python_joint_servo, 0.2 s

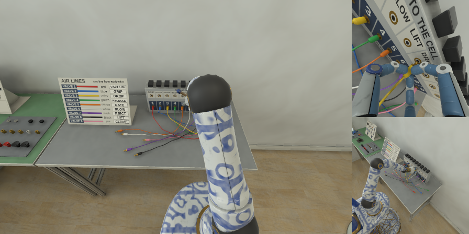R joints -25 35 -22 108 -20 -10 93, 696 57 1009, 76 0 -64, 33 -87 38, 10, tips 0 -14 132, 9 4 131, -13 7 132. Torso joints 572. Base. Head 0 48. Camera 19 151 1595, 67 0 -74, 0 -100 0
arm.servo_j([-0.434, 0.604, -0.389, 1.878, -0.350, -0.181, 1.626])
arm.gripper.move(0.010)
arm.move_thumb(0.000, -0.014, 0.132)
arm.move_index(0.009, 0.004, 0.131)
arm.move_middle(-0.013, 0.007, 0.132)
torso.move(0.572)
base.move(0.000, 0.000, 0.000)
head.move(0.000, 0.836)

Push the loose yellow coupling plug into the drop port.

arm.servo_j([-0.414, 0.615, -0.372, 1.849, -0.357, -0.172, 1.628])
arm.gripper.move(0.000)
arm.move_thumb(0.000, -0.005, 0.125)
arm.move_index(0.009, 0.004, 0.132)
arm.move_middle(-0.005, -0.002, 0.124)
